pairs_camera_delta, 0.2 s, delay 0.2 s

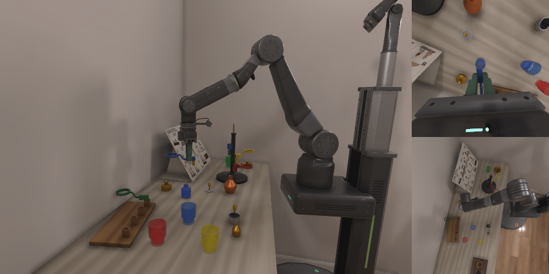R -72 88 1012, 0 98 18, 26 17 -95, 12. Base. Camera 450, 2 -98 -18

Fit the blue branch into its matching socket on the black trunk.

position x=+61 y=-37 z=+72 rotation rx=+0.4 ry=-5.6 rz=-0.9 grip=-12 | base forward=+0 left=+0 turn_left=+0.0
